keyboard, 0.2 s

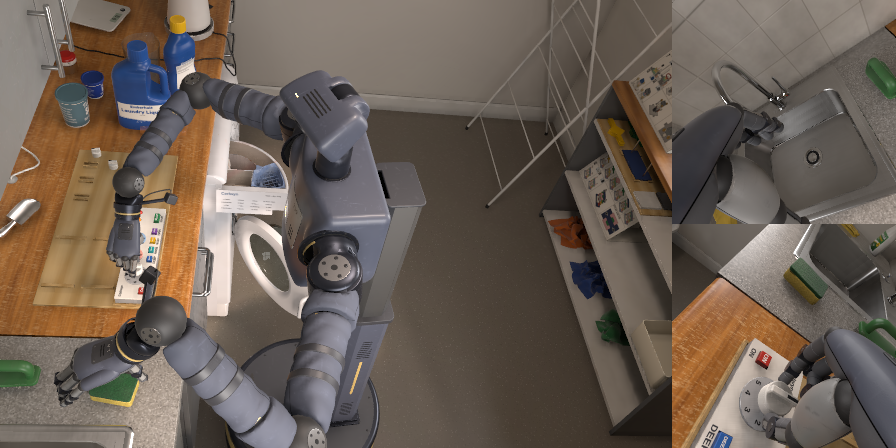R -331 1360 965, -1 100 -2, 2 -2 -100, 18, tips 14 23 124, 15 69 125, 7 44 66, -10 42 59, -21 41 53. L -253 1029 496, 0 100 0, 99 0 17, 96, tips 15 12 123, 21 -106 124, 4 -106 125, -13 -107 122, -28 -104 102. Base. Camera 1431, 10 76 65, 99 -13 0

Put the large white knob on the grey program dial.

R> a1 f5 s1 x15
